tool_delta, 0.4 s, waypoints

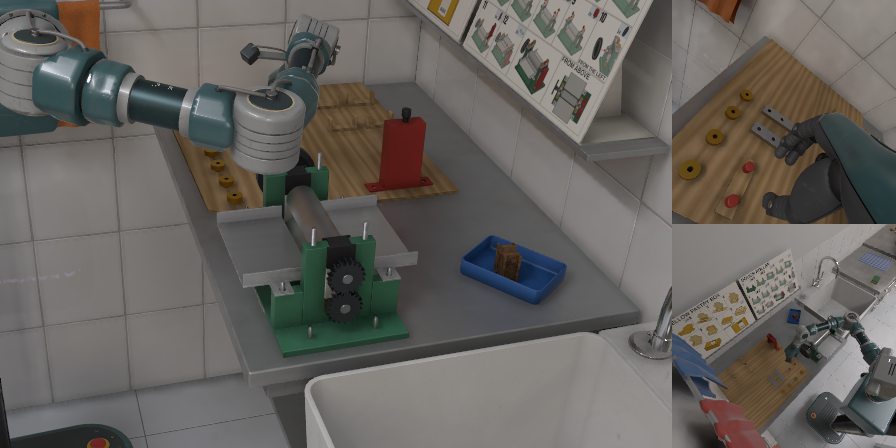R -59 733 1583, -2 100 -2, -32 1 95, 38, tips 15 20 125, 24 73 125, 6 74 125, -10 40 66, -22 39 60. Base. Camera 1739, 3 51 86, 100 -6 0

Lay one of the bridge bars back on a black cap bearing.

R480628600499498502501t500500500i500500500m500500500r500500499l500500500 B500500500
